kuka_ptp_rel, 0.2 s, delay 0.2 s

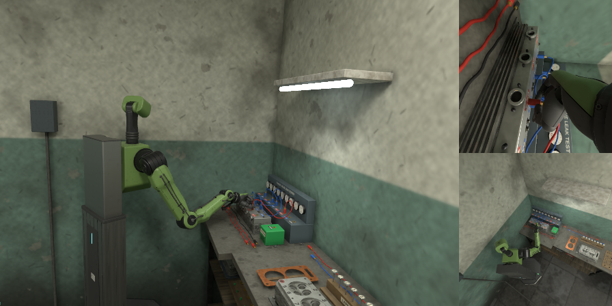R joints 20 17 92 -42 -46, 668 -333 895, 55 -66 -52, 82 56 15, 0, tips 12 37 105, 18 59 107, 7 45 62, -10 43 56. Torso joints 666. Base. Camera -708 -1416 1513, 71 68 -16, 70 -72 5

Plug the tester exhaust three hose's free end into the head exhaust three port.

PTP_REL {A1 1.27, A2 -0.44, A3 1.16, A4 -4.57, A5 -2.55}
GRIP(0.1)
